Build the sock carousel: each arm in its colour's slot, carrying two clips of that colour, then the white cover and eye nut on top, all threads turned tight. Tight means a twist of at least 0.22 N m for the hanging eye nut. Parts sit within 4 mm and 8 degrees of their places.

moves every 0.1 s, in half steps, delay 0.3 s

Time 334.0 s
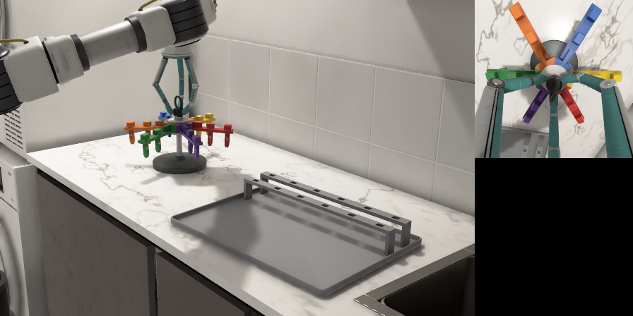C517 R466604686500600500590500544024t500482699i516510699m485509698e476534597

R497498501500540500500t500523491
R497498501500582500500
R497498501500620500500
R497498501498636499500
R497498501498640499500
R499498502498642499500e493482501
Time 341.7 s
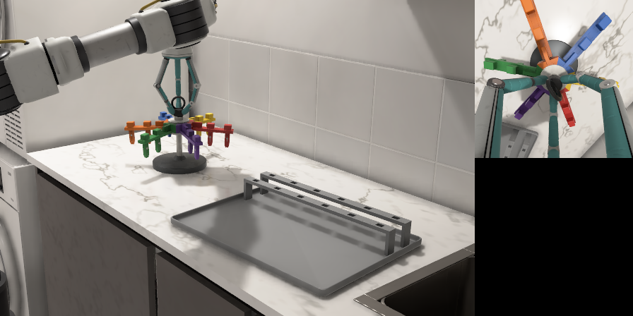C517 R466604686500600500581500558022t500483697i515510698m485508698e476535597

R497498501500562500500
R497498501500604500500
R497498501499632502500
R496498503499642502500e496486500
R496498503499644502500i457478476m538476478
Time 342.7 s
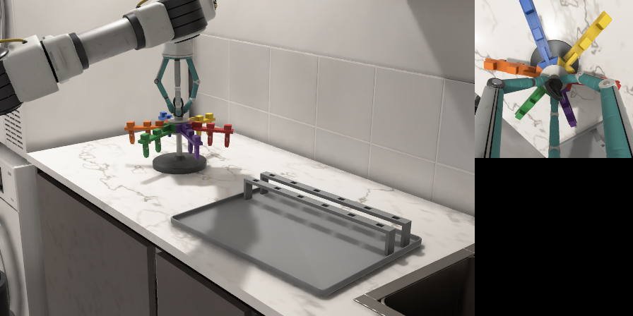C517 R466605686500600500580500440020t500484697i515508698m487509697e475531597

R500498500500644500500
R500498500500644500500
R500498500500644500500
R500498500500646500500t500531487i457478477m539476477e490476502
R500498500498646499500
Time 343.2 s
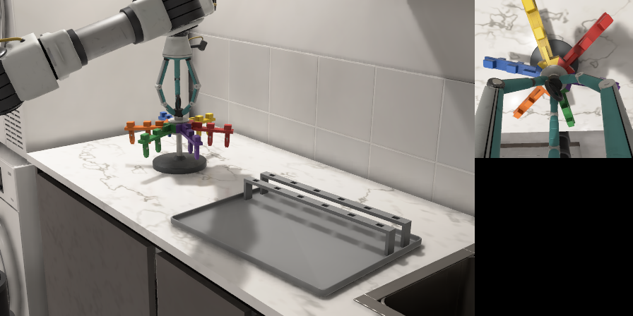C517 R466605686500600500491500400020t500484697i515508697m487508697e474527597

R500498500498646499500
R499498497498644499500
R499498497500644500500
R499498497500644500500
R499498497500644500500e486474502
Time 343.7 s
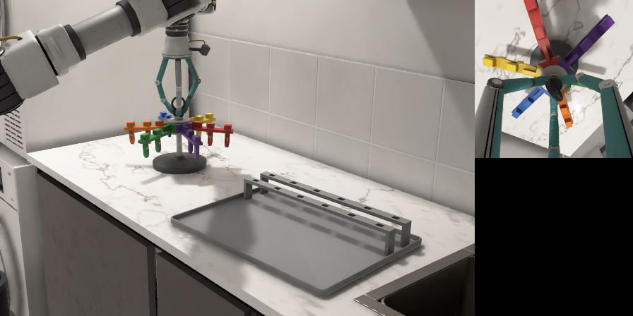C517 R466605686500600500411500455020t500484697i515509698m486508697e471522598

R498498499500644500500
R496498498498644499500
R496498498498646499500
R496498498500646500500
R496498498500644500500
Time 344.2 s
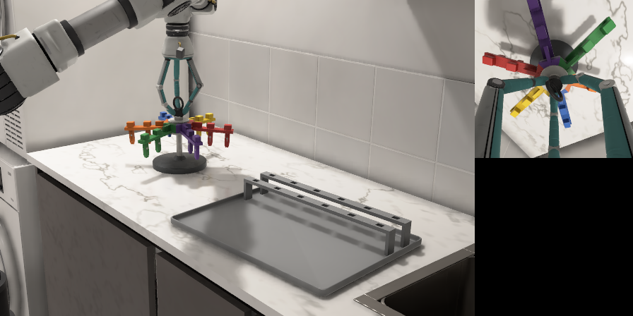C517 R467605686500600500415500552020t500484697i515509698m486508697e468517598

R496498498500624500500
R496498498500582500500
hold
hold
hold
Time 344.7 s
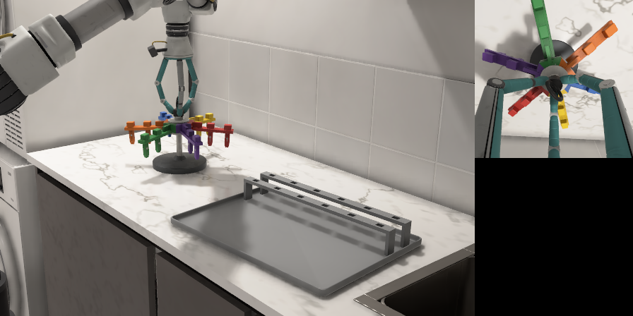C517 R467605686500600500489500599020t500484697i515509698m487508697e465512598

hold
Rt500524490i465481482m533480483
Rt500509497i486492495m513492495
Rt500499500i500500501m500500501
R496498500t500499500i501501500m499500500
Rt500498500i501501500m499500500
Rt500498500i501501499m499500499
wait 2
Ri502501500m498501500
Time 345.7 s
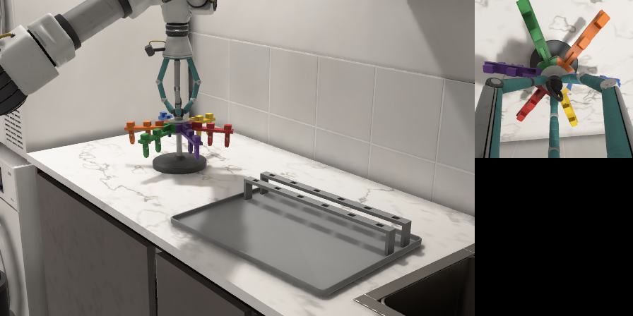C517 R467605686500600500495500600027t500480697i518511698m483510698e465511598

R497496501t500499500
R497494501500496500500i502501500m498501500
R497494501500460500500t500496501i503501501m496502501
R497496501500414500500t500495501i503501501m496502501
R497498501500378500500t500495502i503501501m496502501e518528500
R498500499501360498500i502501501
R497498501501356498500t500498501
R496498500501354498500
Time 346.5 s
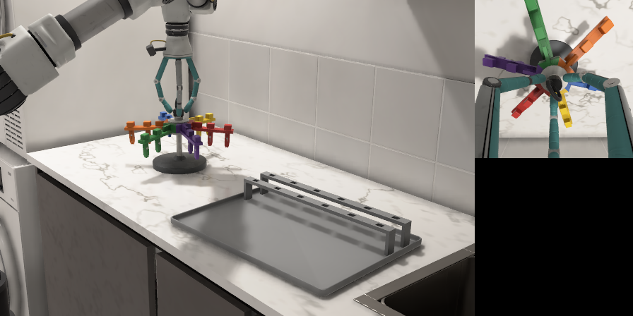C517 R467604686500600500468500595038t500475698i522513699m478513699e467514598

R497498501500356500500m499500501
R497498501500356500500
R497498501501354498500e513526500
R496498500501354498500
R496496500501354498500
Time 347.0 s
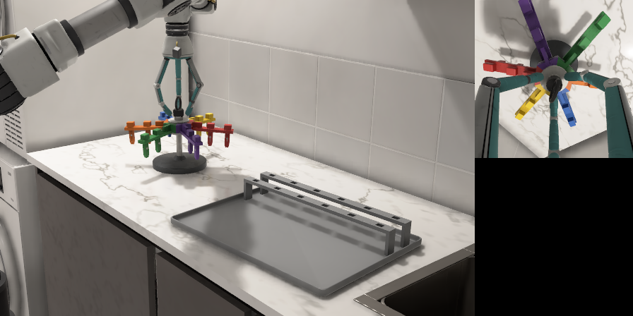C517 R467605686500600500403500524042t500473699i524514699m476514699e470520597

R496498500500354500500
R497498501500354500500
R498498499500356500500
R497498501501356498500e508522502
R496498500501356498500
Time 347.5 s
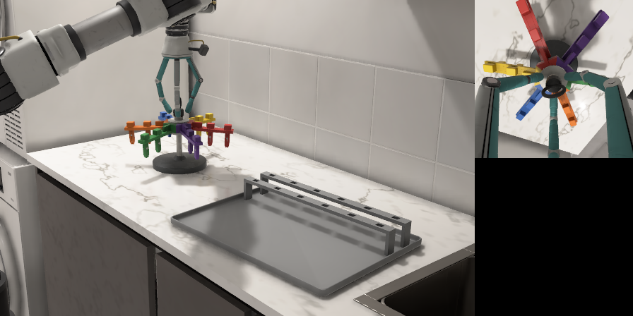C517 R467604686500600500429500429042t500473699i524514699m476513700e473525597

R496498500500354500500
R496498500500354500500
R498498499500354500500e507520499
R496498500502354501500
R496498500502354501500
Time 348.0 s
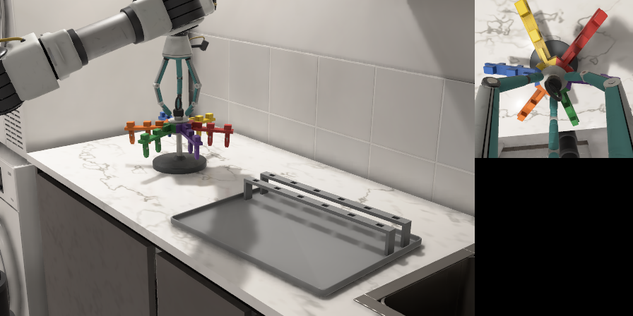C517 R466604686500600500523500403042t500473699i524514699m476513700e474529598

R496498500500354500500
R498498499501354498500
R498498499501354498500t500502500i498499500m503499500e504514500
R498498499500354500500t500505500i496497500m505497500
R496498498500360500500i496497500
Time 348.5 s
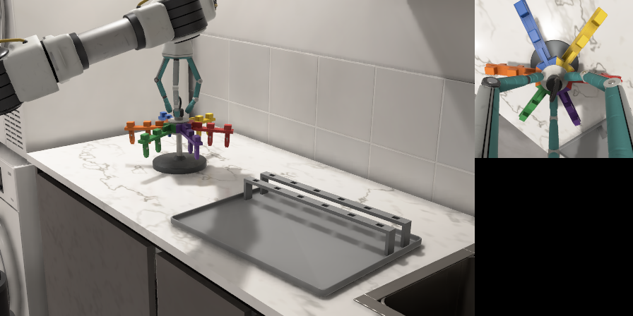C517 R466605686500600500595500469042t500473699i524514699m476513700e475533598

R497498501500396500500t500504499i495497498m506497498
R497498501500440500500t500512496i484491494m516491494
Rt500500501i500500501m499501500
Rt500497501i502501501m497502501
Rt500510498i487492496m513493496
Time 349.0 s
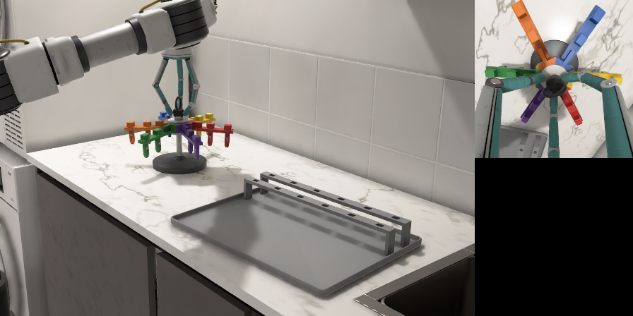C517 R467605686500600500582500557028t500479699i518510698m483510699e476535597

Rt500527490i468481485m533481485
Rt500531487i461477480m539478480
R496498500t500523491i469482485m530483486
Ri469481485
R497498501500506500500
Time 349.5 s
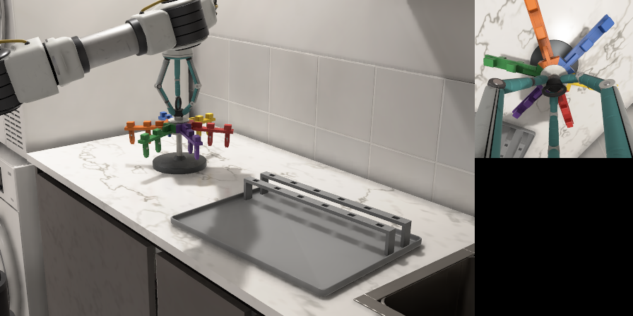C517 R467605686500600500579500562021t500483698i515510698m487507698e476535598

R497498501500540500500m530484486
R497498501500580500500
R497498501500616500500m531483485e497486496
R496498503500630500500t500523491i466482484m530481485
R496498503498636499500t500524490i464482483m531480484
R496498503498638499500t500528489i460481480m535477481
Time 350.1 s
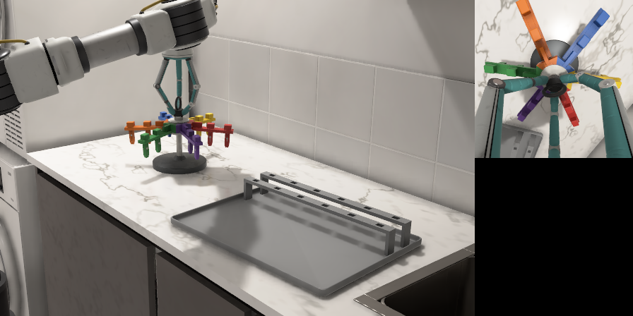C517 R467605686500600500592500540021t500483698i517508698m488509698e476535597

R496498503500638500500t500531487i456478477m539475478
R499498502500638500500t500533486i455477475m541474476
R499498502500638500500e496486498
R499498502500638500500
R499498502498638499500
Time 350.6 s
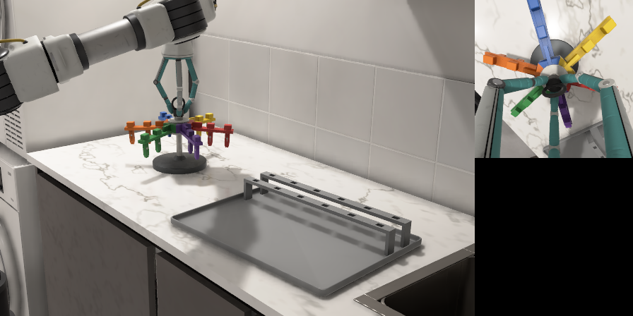C517 R466605686500600500586500449021t500483697i516508698m487508698e475531597

R500498500500638500500
R500498500500640500500e493480501
R500498500500640500500
R500498500498638499500i455478476
R500498500498638499500
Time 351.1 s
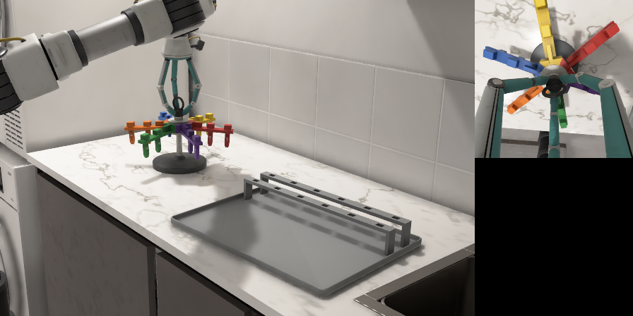C517 R466605686500600500506500400020t500483697i516508698m487508698e474528597

R501498498498638499500
R501498498500638500500e490478502
R499498497500638500500
R499498497500638500500
R499498497498638499500
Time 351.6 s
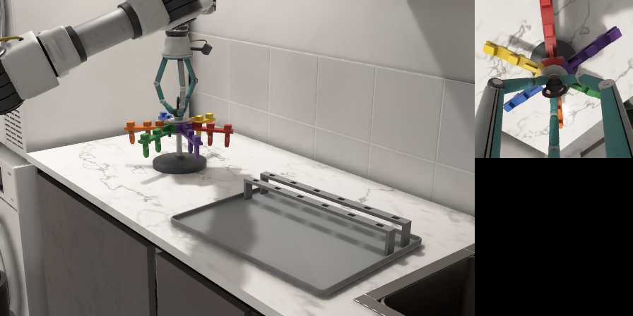C517 R466605686500600500421500439020t500484697i515509698m487508698e472523597

R497498496498638499500
R497498496498638499500
R497498496500638500500e484474506
R496498498500638500500
R496498498500636500500
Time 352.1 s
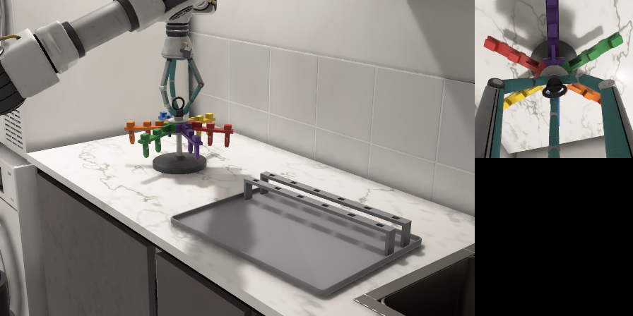C517 R467605686500600500405500530020t500484697i515509698m487508698e470518598

R496498498500622500500t500531487i455477475m542474475
R496498498500602500500
R494498499498586499500e482480509
R494498499498570499500e465462517
R496498500500546500500
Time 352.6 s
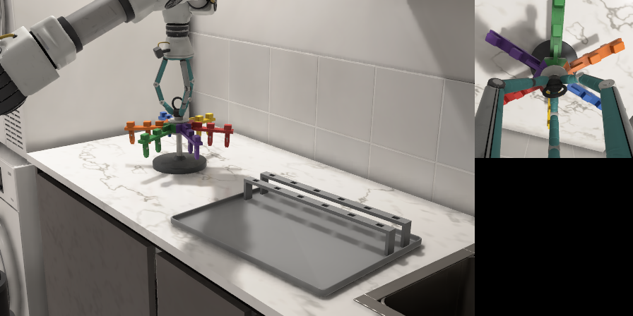C517 R467605686500600500467500594020t500484697i515509698m487508698e466513598

R496498500500524500500e478476509
hold
hold
hold
Rt500527490i461480480m537477480
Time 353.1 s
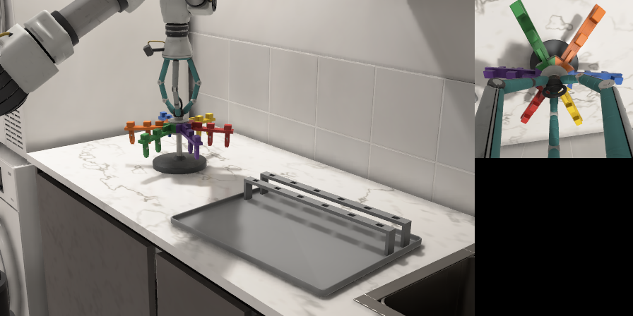C517 R467605686500600500505500600020t500484697i515509698m487508698e461507600

Rt500511497i483491494m516490494
Rt500499500i500500501m500500501
Rt500499500i501501500m499500500
Rt500499500i501501500m499501500
Rt500499499i501501499m499500499
Rt500498499
Ri501501500
Rt500500501
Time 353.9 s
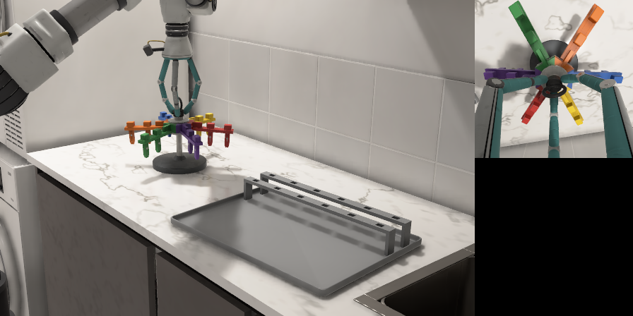C517 R467605686500600500506500600027t500481697i517511698m483510698e461507600

Rt500501500
hold
Rt500501500
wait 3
Rt500498500i502501500m499501500
R497496501500492500500
R497496501500454500500m499501500
R497496501500410500500t500497501i502501501m496502501
R496498498500376500500t500496501m496502501e536544491
R498498499500362500500t500496501i502501500m496502501
R498498499500358500500t500497501i502500500
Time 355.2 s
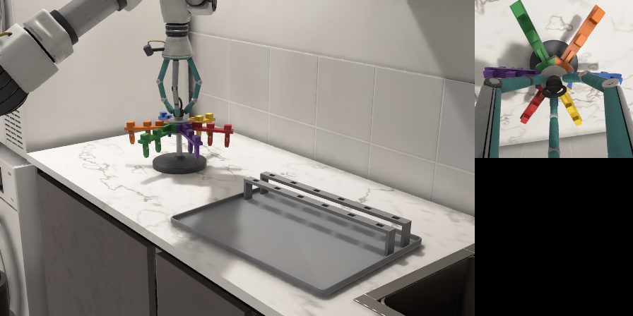C517 R467605686500600500493500600031t500479698i520512699m482511698e462508600

R498496499501356498500
R497496501501354498500
R496498500501354498500
R497498501500356500500
R497498501500356500500
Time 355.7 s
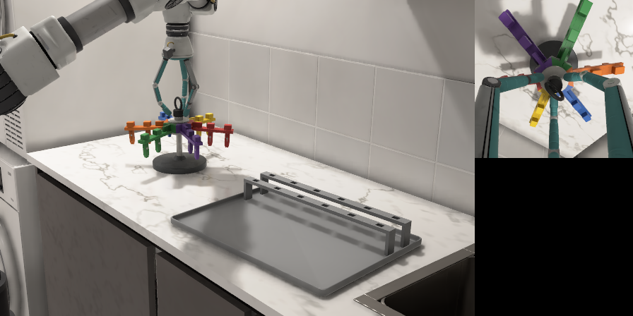C517 R467605686500600500414500551040t500474699i523513699m478513699e468516598

R497498501500356500500
R496498500500354500500m499500500
R496498500500354500500
R497498501500354500500e510524498
R497498501500356500500
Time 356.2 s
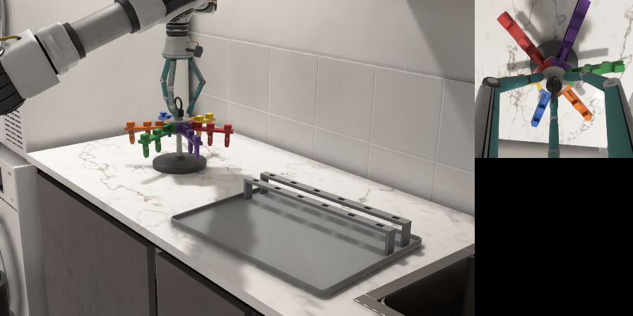C517 R467605686500600500411500453040t500473699i523513699m478513699e472523597

R497498501503356499500
R496498500503356499500
R496498498501354498500
R496498500500354500500e507520499
R497498501500354500500
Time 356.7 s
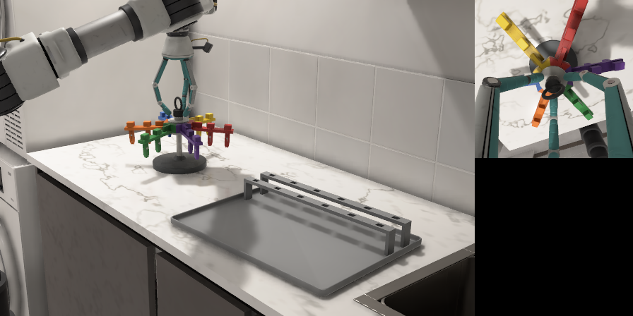C517 R467605686500600500493500400040t500473699i523513699m477513699e474527597

R497498501500356500500
R497498501500356500500
R496498500500356500500
R496498500500354500500t500502500i498499500m502499500e504516500
R496498500500354500500t500503499i496498499m504498499
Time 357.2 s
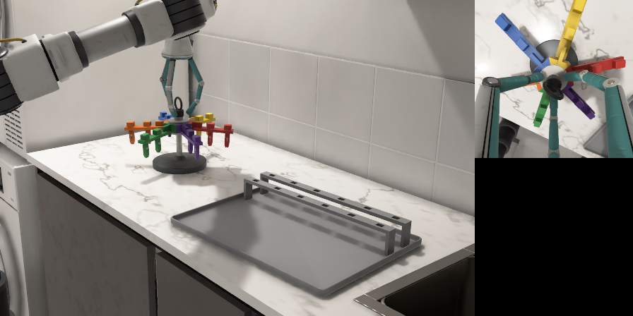C517 R467605686500600500582500442040t500473699i523513699m477513699e475531597

R498496499500362500500t500515496i481489494m519489494
R498498499500400500500t500503500i498499500m502499500
R498498499500444500500t500510498i487493496m512493496
Rt500510497i486490495m514494496
R496498500t500513496i482488493m517492494
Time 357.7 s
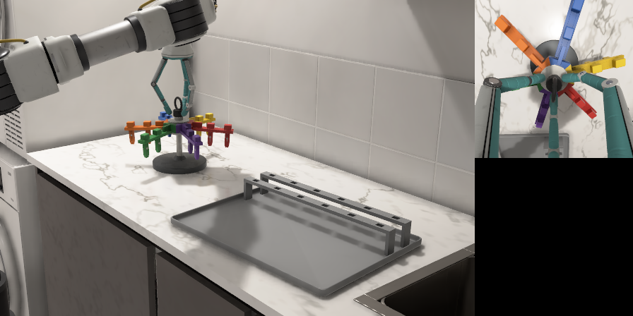C517 R467605686500600500593500538024t500481697i516510698m485508697e476534598

R496498500t500523490i469479484m530484485
Rt500531486i460474477m539479478
Rm540479478
hold
Ri461473477
